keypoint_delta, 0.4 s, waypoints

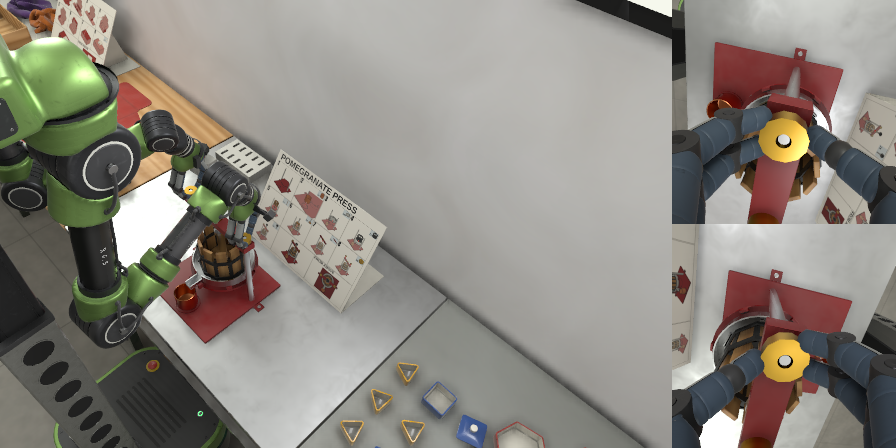R -164 1002 825, -4 100 -8, -41 -9 -91, 22, tips 0 -21 144, 12 18 145, -12 19 146. L -326 1005 980, -7 100 -7, 62 10 78, 23, tips 0 23 143, 12 -17 145, -12 -18 145. Base. Camera 1291, 5 75 66, 100 -6 0

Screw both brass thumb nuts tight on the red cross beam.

R498499499494499486506502514t500521491i500486495m500483493 L499499498507500504497500500t500503500i500497500m500497500 B500500500
